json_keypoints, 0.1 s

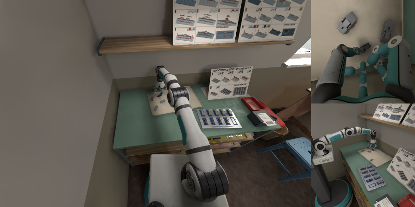R 789 157 58, 0 0 -100, 88 47 0, 33, tips 0 -25 147, 25 -8 108, 14 20 147, -14 20 147, -25 -9 108. Base. Camera 21 189 794, 64 1 -77, 1 -100 0
{"arm": {"points": [789.6, 156.8, 177.9, 765.5, 144.2, 58.0, 812.6, 169.1, 57.8], "thumb": [0.0, -24.6, 146.8], "index": [25.3, -8.1, 108.2], "middle": [14.1, 20.1, 146.9], "ring": [-14.5, 20.1, 147.0], "little": [-25.4, -8.7, 108.3]}, "base": [0.0, 0.0, 0.000]}

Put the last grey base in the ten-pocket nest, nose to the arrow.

{"arm": {"points": [789.4, 156.8, 165.2, 765.1, 144.0, 45.3, 812.5, 169.1, 45.1], "index": [25.4, -8.1, 108.1], "middle": [14.4, 20.4, 146.1], "ring": [-14.3, 20.1, 147.0], "little": [-25.6, -8.5, 109.0]}, "base": [0.0, -0.2, 0.000]}
